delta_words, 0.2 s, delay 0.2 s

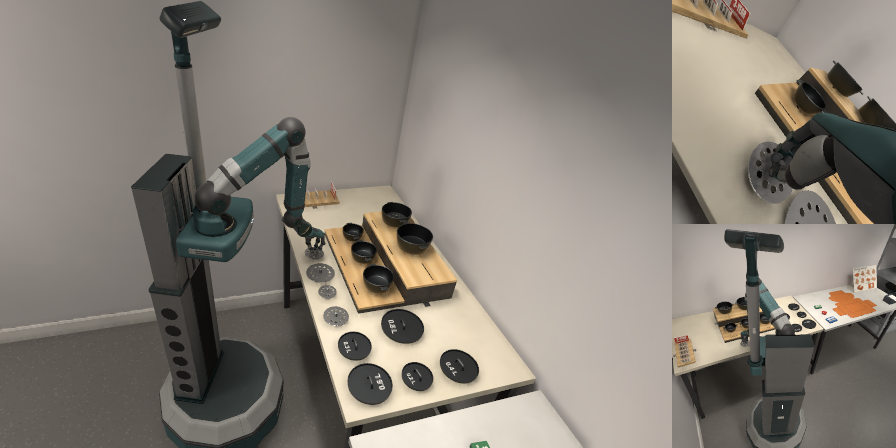R -17 1113 1401, 0 100 0, 84 0 54, 3, tips 16 37 124, 23 53 125, 6 57 126. Base. Camera 1151, 4 57 82, 100 -7 0

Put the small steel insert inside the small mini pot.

R right 47 up 65 near 7 cw 4 close 3t499509497i499497499m499493497 B500500500
